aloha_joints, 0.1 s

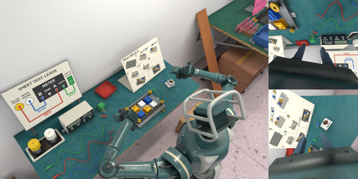R joints 70 72 -57 119 -123 86 103, 503 -366 217, 60 -19 -77, -73 -53 -44, 50. L joints 99 55 -90 122 -117 75 -127, 505 184 218, 63 -7 -77, 27 95 14, 50. Torso joints 400. Base. Camera -60 649 1362, 44 -46 -77, -69 -73 4
[1.726, 0.952, -1.563, 2.137, -2.043, 1.317, -2.214, 0.46, 1.228, 1.252, -0.991, 2.071, -2.144, 1.502, 1.799, 0.46, 0.400, 0.000, 0.000, 0.000]

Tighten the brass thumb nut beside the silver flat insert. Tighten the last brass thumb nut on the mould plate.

[1.726, 0.949, -1.564, 2.136, -2.042, 1.319, -2.213, 0.46, 1.228, 1.251, -0.991, 2.072, -2.144, 1.504, 1.801, 0.46, 0.400, 0.000, 0.000, 0.000]
